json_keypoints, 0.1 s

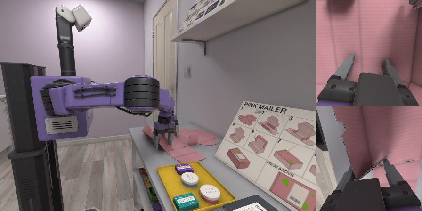R 472 -126 37, -2 9 -100, 99 15 0, 74. L 580 30 18, -1 -26 -97, -100 6 0, 75. Base. Camera 212 -817 362, 32 93 -16, 95 -32 0
{"right": {"points": [474.5, -136.6, 156.6, 426.2, -133.0, 37.2, 518.8, -118.8, 36.9]}, "left": {"points": [581.6, 60.9, 133.8, 532.5, 32.5, 17.8, 627.6, 27.1, 18.0]}, "base": [0.0, 0.0, 0.000]}

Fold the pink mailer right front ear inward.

{"right": {"points": [475.1, -114.4, 156.8, 448.4, -114.9, 36.8, 501.4, -106.8, 37.0]}, "left": {"points": [580.9, 61.1, 125.0, 531.6, 32.6, 9.0, 627.3, 27.5, 9.1]}}
